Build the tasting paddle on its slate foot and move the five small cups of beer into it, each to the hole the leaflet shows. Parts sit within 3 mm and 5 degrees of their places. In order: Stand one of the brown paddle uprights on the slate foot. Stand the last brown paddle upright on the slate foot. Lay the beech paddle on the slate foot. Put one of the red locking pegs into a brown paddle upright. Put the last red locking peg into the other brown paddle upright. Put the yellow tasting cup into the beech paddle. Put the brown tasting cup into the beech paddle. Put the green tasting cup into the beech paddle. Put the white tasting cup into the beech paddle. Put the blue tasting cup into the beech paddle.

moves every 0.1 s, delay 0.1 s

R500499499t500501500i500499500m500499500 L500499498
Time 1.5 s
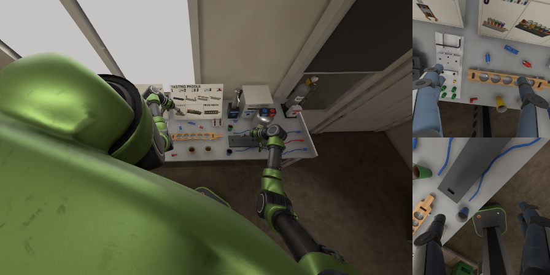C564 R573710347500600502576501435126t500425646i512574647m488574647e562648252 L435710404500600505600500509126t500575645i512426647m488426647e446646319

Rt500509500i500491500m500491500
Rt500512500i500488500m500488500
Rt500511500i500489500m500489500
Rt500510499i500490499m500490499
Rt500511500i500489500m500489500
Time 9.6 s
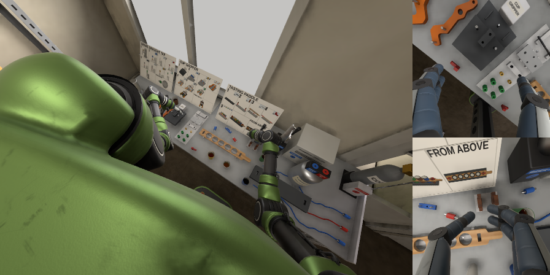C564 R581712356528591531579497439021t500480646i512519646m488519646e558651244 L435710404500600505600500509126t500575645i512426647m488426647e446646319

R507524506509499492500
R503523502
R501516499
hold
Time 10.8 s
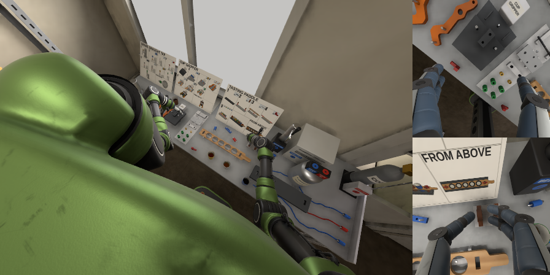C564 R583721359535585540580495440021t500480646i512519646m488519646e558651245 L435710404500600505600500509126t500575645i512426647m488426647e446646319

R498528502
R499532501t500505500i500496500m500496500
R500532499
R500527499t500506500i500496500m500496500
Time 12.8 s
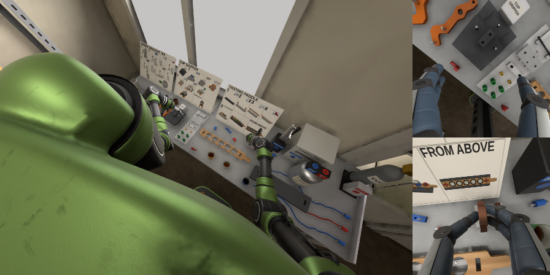C564 R583719358535585540580496441007t500489645i512513646m488513646e557652241 L435710404500600504600500509126t500575645i512426647m488426647e446646318

R498486447
R498499439
R498507436
R497511435
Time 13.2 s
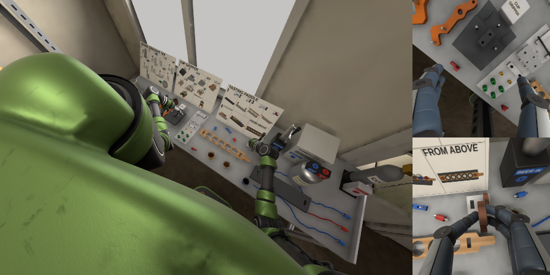C564 R582714342535585540580496441007t500489645i512513646m488513646e553656223 L435710404500600505600500509126t500575645i512426647m488426647e446646319

R497512434
R497513434
R497513434
R497513434
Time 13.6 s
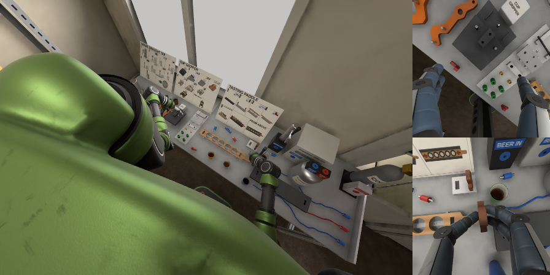C564 R581718320535585540580496441007t500489645i512513646m488513646e547656204 L435710404500600505600500509126t500575645i512426647m488426647e446646319

R497512437
R497511442
R498509451
R499506462t500512495i500488495m500488495
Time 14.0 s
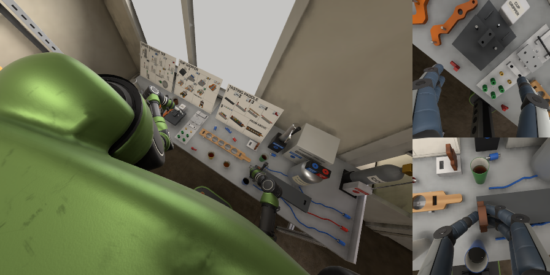C564 R580722301535585540580496441007t500489645i512513646m488513646e539652190 L435710405500600505600500509126t500575645i512426647m488426647e446646319

R499504475
R500502487
R500501494500501500500
hold
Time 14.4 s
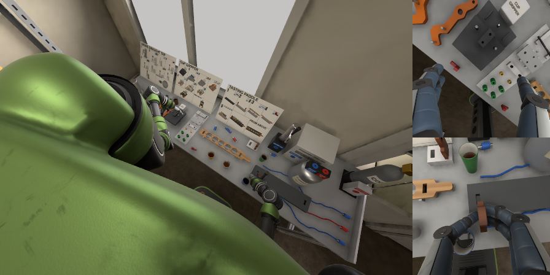C564 R580724293535585540580496441007t500489645i512513646m488513646e536651187 L435710405500600505600500509126t500575645i512426647m488426647e446646319

hold
hold
R504502506
R509504516499500499500
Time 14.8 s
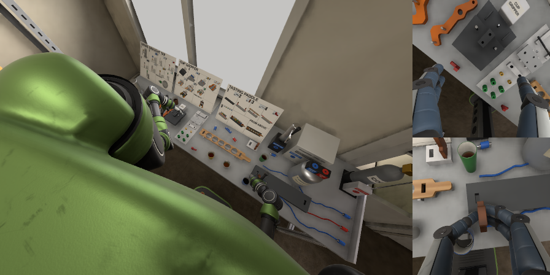C564 R580724293535585540580495440007t500489645i512513646m488513646e536651187 L435710405500600505600500509126t500575645i512426647m488426647e446646319

R515506527
R518509532499501499500
R516512527
R511514517
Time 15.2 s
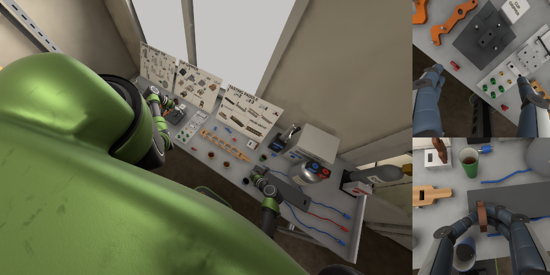C564 R584726301536585539579494440007t500489645i512513646m488513646e541654196 L435710405500600505600500509126t500575645i512426647m488426647e446646319

R505511507
R502506502
hold
hold
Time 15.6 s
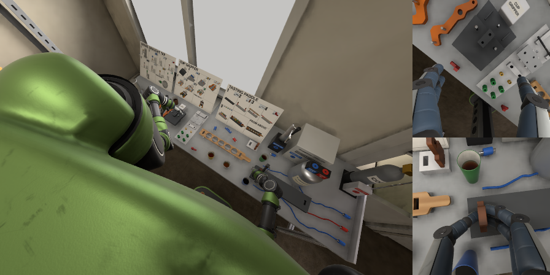C564 R586730305536585539579494439007t500489645i512513646m488513646e543655199 L435710405500600505600500509126t500575645i512426647m488426647e446646319

hold
hold
hold
hold
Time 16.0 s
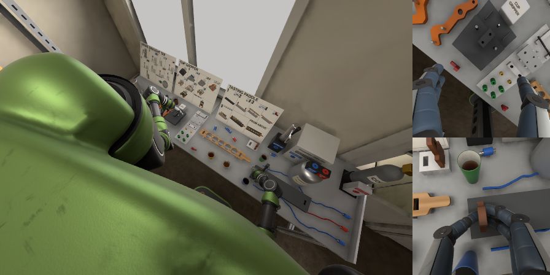C564 R586730305536585539579494439007t500489645i512513646m488513646e543655199 L435710405500600505600500509126t500575645i512426647m488426647e446646319

R500500499
R500501499500499500500
hold
R500501500
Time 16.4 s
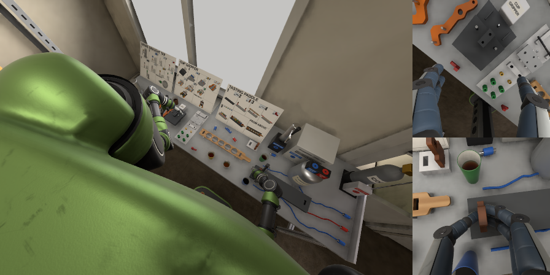C564 R586730305536585539579494440007t500489645i512513646m488513646e543655200 L435710405500600505600500509126t500575645i512426647m488426647e446646319

R500502499
R500504499
R500505499
R500506499
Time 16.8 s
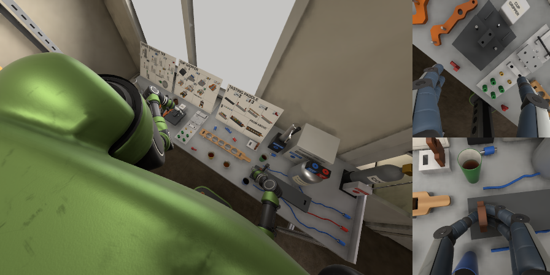C564 R586731305536585539580494440007t500489645i512513646m488513646e543655200 L435710405500600505600500509126t500575645i512426647m488426647e446646319

R500506499
R500506498
R500506499
R500506499
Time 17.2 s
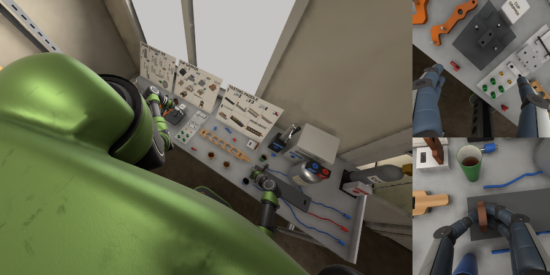C564 R586733305536585539580494440007t500489645i512513646m488513646e543655201 L435710405500600505600500509126t500575645i512426647m488426647e446646319

R500506499
R500506499
hold
hold
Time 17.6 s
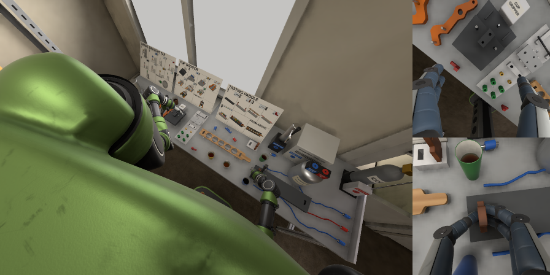C564 R586735305536585539580494440007t500489645i512513646m488513646e544655201 L435710405500600505600500509126t500575645i512426647m488426647e446646319

R500500499
hold
hold
hold
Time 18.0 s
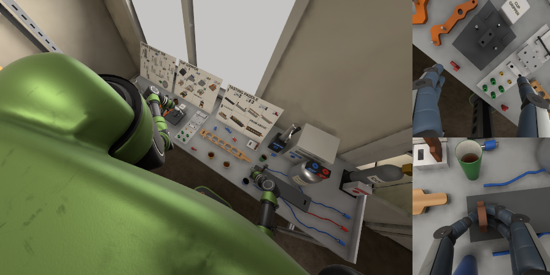C564 R586735305536585539580494440007t500489645i512513646m488513646e544655201 L435710405500600505600500509126t500575645i512426647m488426647e446646319

hold
hold
Rt500508497i500492497m500492497
R501500499t500502499i500498499m500498499
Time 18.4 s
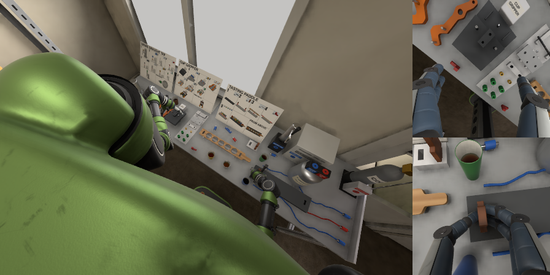C564 R586735305536585539580494440007t500489645i512513646m488513646e544655201 L435710405500600505600500509126t500575645i512426647m488426647e446646319

Rt500499500i500501500m500501500
Rt500498500i500502500m500502500
Rt500497500i500503500m500503500
Rt500493500i500505500m500505500
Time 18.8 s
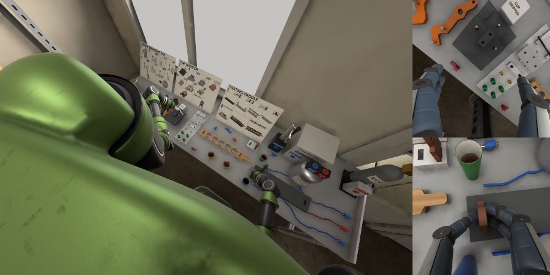C564 R586735305536585539580494440011t500487645i512515646m488515646e544655201 L435710405500600505600500509126t500575645i512426647m488426647e446646319

Rt500491500i500507500m500507500
Rt500493500i500504500m500504500
hold
Ri500501500
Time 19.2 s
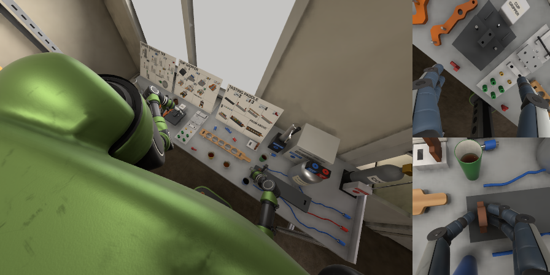C564 R586735305536585539580494440025t500479645i512520646m488520646e544655201 L435710405500600505600500509126t500575645i512426647m488426647e446646319

hold
Rm500501500
hold
hold
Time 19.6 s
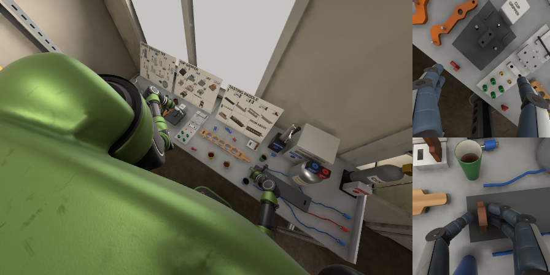C564 R586735305536585539580494440026t500478645i512521646m488521646e544655201 L435710405500600505600500509126t500575645i512426647m488426647e446646319

R500490498
R500480499
R500464499
R500453501t500502500i500498500m500498500
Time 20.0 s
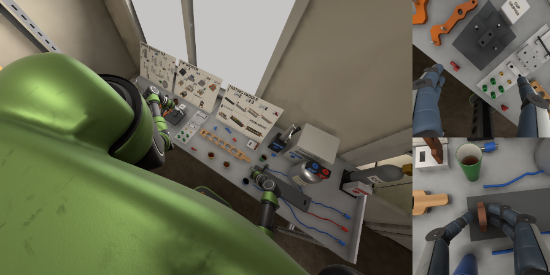C564 R586731305536585539580494440026t500478645i512521646m488521646e543655199 L435710405500600505600500509126t500575645i512426647m488426647e446646319

R501445508t500503500
R503444519501500499500t500502500
R504455535503499499500t500504499i500497499m500497499
R506468550504498498500t500499500i500501500m500501500
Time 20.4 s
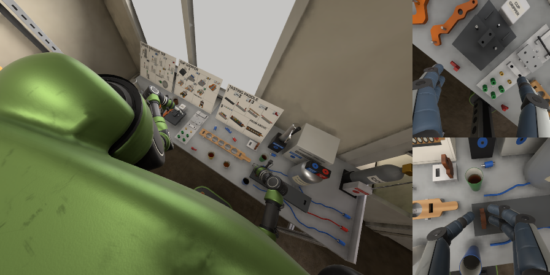C564 R587714309536584539580494440022t500480645i512519646m488520646e544655201 L435710405500600505600500509126t500575645i512426647m488426647e446646319

R507481560505498498500t500504499i500498499m500497499
R507488565505498498500t500498501i500501501m500500501
R507492567505497498500i500500501m500500501
R507494566505497497500
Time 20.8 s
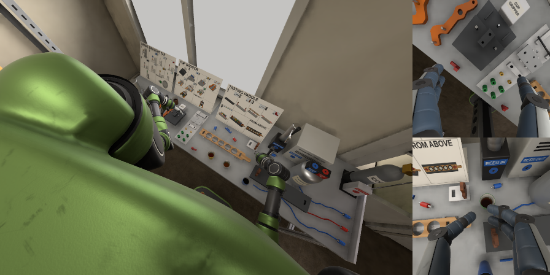C564 R589708329537581544581495441020t500482645i512519646m488518646e551656216 L435710405500600505600500509126t500575645i512426647m488426647e446646319

R506502562505498497500
R505512556505498498500
R504526542504498499500
R503535528503499499500
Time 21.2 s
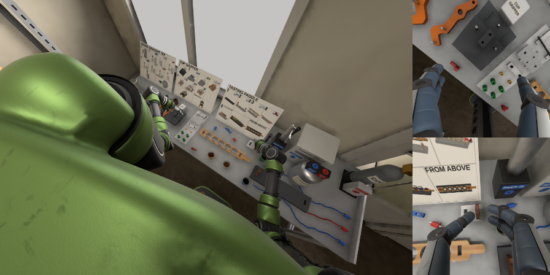C564 R591709349539578549582495443022t500480646i512519647m488519647e557655232 L435710404500600505600500509126t500575645i512426647m488426647e446646319

R502535514
R501528505
R500518500
hold
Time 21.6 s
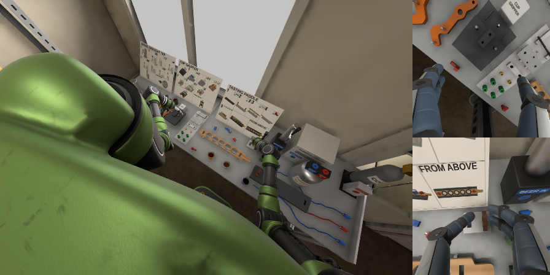C564 R591720355539577551583495444022t500480646i512519647m488519647e558653237 L435710404500600505600500509126t500575645i512426647m488426647e446646318

R500503498
hold
hold
R502504495500502500500
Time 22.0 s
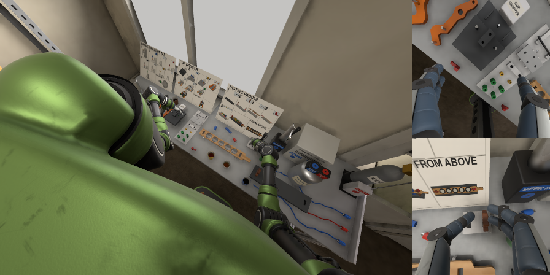C564 R591722355539577551583496444022t500480646i512519647m488519647e558653238 L435710404500600505600500509126t500575645i512426647m488426647e446646319

R504509492500504500500
R504517492500504500500
R503523494500503500500
R502528496
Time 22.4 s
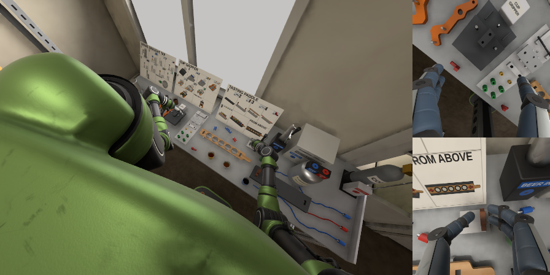C564 R592725353541577550581496441022t500480646i512519647m488519647e558653238 L435710404500600505600500509126t500575645i512426647m488426647e446646319

R501529498t500504500i500496500m500495500
R500526498t500505500i500495500
R500520499t500505500i500495500m500495500
R500512498t500505500i500495500m500494500
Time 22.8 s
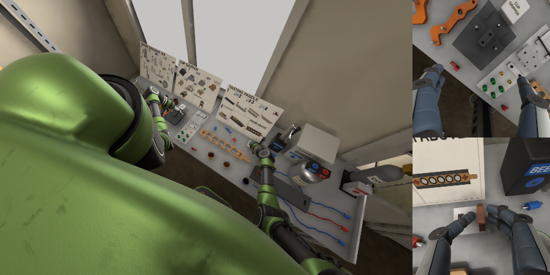C564 R593735353541577549580495440015t500483646i512516647m488515647e560652242 L435710404500600505600500509126t500575645i512426647m488426647e446646319

Rt500505500i500495500m500495500
Rt500505500i500495500m500494500
Rt500501499i500499499m500498499
R500500499t500506497i500495498m500494498
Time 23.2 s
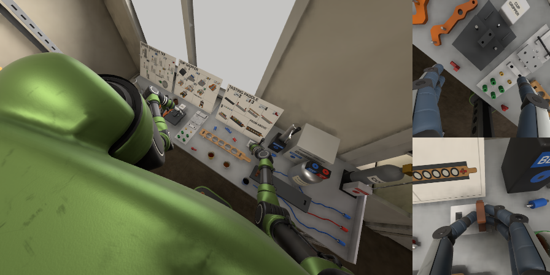C564 R593737353541577549580495440009t500486646i512512647m488512647e560652242 L435710404500600505600500509126t500575645i512426647m488426647e446646319

Rt500512494i500491496m500490495
Rt500516493i500488495m500488495
hold
R500495498
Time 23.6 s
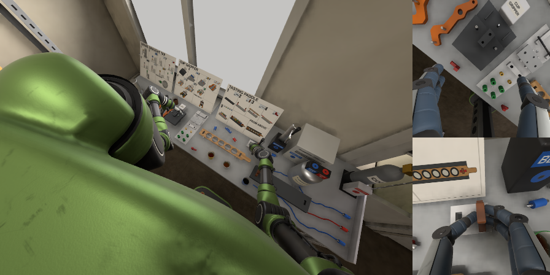C564 R592737353541577549580495440007t500487645i512511646m488511647e560652242 L435710404500600505600500509126t500575645i512426647m488426647e446646319

R500486498t500514494
R501472499m500488495
R501458499
R503449493
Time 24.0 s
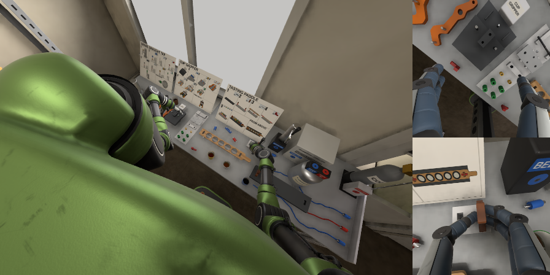C564 R592732353541577549580495440007t500488645i512512646m488511647e559653239 L435710404500600505600500509126t500575645i512426647m488426647e446646319

R507447485
R514456472
R521470458
R527486447
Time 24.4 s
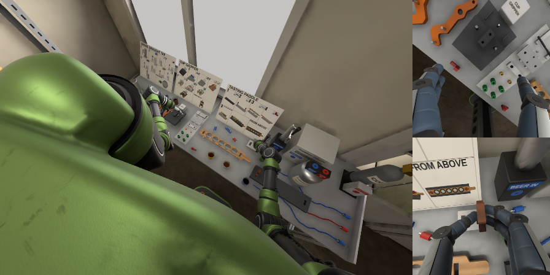C564 R594717349541577549580496440007t500488645i512512646m488511647e557655232 L435710404500600505600500509126t500575645i512426647m488426647e446646319

R530497441
R531503439
R531506439
R531507438
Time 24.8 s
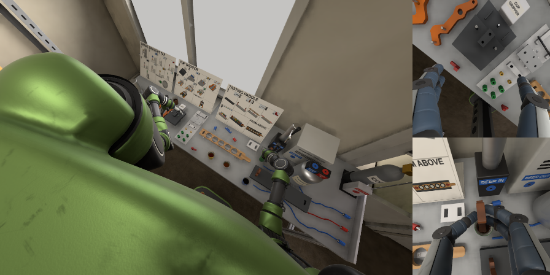C564 R605715329541577549580496440007t500488645i512512646m488511647e552656217 L435710404500600505600500509126t500575645i512426647m488426647e446646319

R531507438
R531507438
R531508438
R531508438
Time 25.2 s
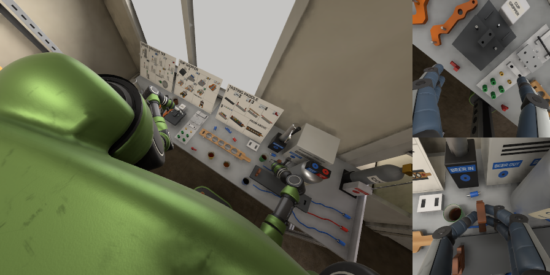C564 R615717309541577550580496441007t500488645i512512646m488511647e546656211 L435710405500600505600500509126t500575645i512426647m488426647e446646319

R531508438500501500500
R532508438
R532508438
R532508437
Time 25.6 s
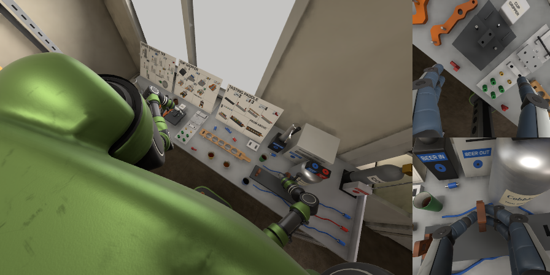C564 R625719289541577550580496440007t500488645i512512646m488511647e543656212 L435710405500600505600500509126t500575645i512426647m488426647e446646319

R532507437
R532508437
R532508437
R531508440
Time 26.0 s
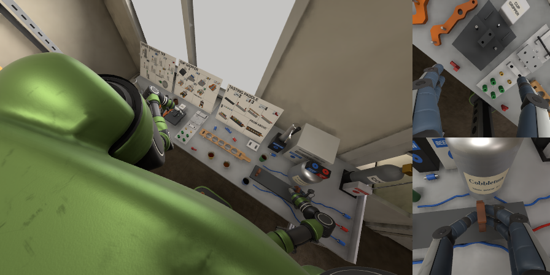C564 R636722269541576550580496440007t500488645i512512646m488511647e546656215 L435710405500600505600500509126t500575645i512426647m488426647e446646319

R529507443
R525506452
R519504462499500500500
R512502475
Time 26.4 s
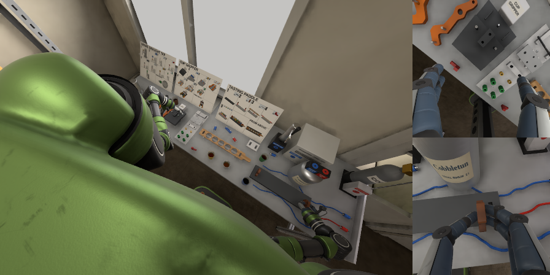C564 R644724252541576550580496440007t500488645i512512646m488511647e554656215 L435710405500600505600500509126t500575645i512426647m488426647e446646319

R507501486
hold
hold
R500500499
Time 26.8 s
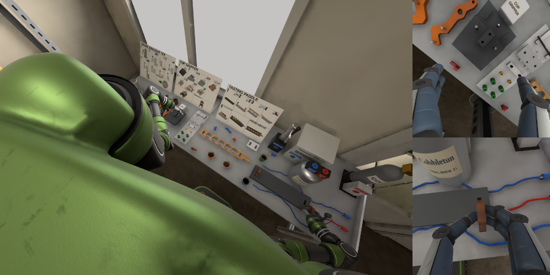C564 R647725247541577550580496440007t500488645i512512646m488511647e556656215 L435710405500600505600500509126t500575645i512426647m488426647e446646319

hold
hold
hold
hold
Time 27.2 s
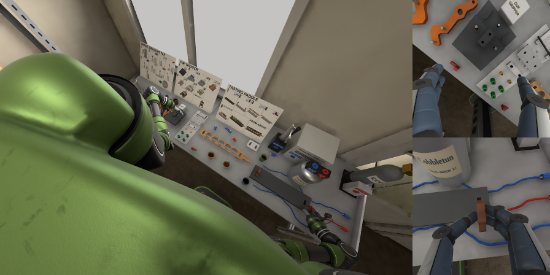C564 R647725247541577549580496440007t500488645i512512646m488511647e556656215 L435710405500600505600500509126t500575645i512426647m488426647e446646319

R500500500
hold
hold
hold
